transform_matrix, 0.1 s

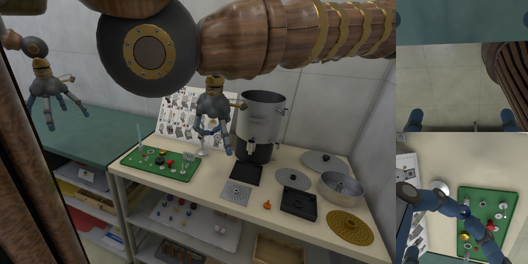R 520 -188 177, 18 6 -98, -75 65 -10, 14, tips 0 -16 163, 128 0 172, 0 17 163, -121 0 174. L 354 475 189, 1 0 -100, 68 -74 0, 195, tips 0 110 179, 110 0 179, 0 -110 179, -110 0 179. Base. Camera -147 -403 548, 82 34 -46, 39 -92 2
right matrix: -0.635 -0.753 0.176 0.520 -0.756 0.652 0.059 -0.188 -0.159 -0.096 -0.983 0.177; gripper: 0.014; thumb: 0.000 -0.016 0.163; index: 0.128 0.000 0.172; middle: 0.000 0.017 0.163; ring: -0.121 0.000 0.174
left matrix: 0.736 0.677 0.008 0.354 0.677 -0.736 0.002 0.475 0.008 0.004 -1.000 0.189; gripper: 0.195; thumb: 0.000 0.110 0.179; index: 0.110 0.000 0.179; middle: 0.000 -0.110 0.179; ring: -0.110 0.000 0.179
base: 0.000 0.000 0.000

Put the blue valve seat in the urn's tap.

right matrix: -0.653 -0.734 0.188 0.528 -0.737 0.672 0.066 -0.241 -0.175 -0.096 -0.980 0.189; gripper: 0.000; thumb: 0.000 -0.014 0.160; index: 0.132 0.000 0.169; middle: 0.000 0.012 0.159
left matrix: 0.736 0.677 0.008 0.354 0.677 -0.736 0.004 0.475 0.008 0.003 -1.000 0.188
